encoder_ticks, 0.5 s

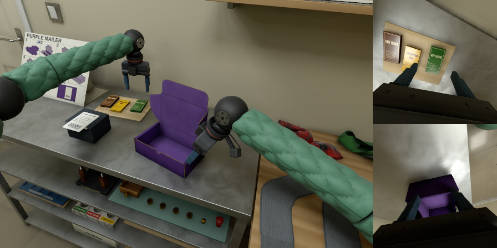R joints 87 36 -76 106 93 -78 -7, 763 -3 75, 10 41 -91, -97 23 0, 75. L joints 101 31 -96 49 97 -96 -151, 1038 375 109, 0 0 -100, 20 -98 0, 83. Torso joints 470. Base. Camera 242 -136 563, 78 26 -57, 35 -94 5
3032,2459,1187,3254,3109,1166,1966,75,3198,2403,957,2607,3152,961,334,83,470,0,0,2048

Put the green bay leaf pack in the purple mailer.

3028,2456,1178,3253,3100,1166,1967,75,3195,2406,937,2618,3161,983,338,76,470,0,0,2048
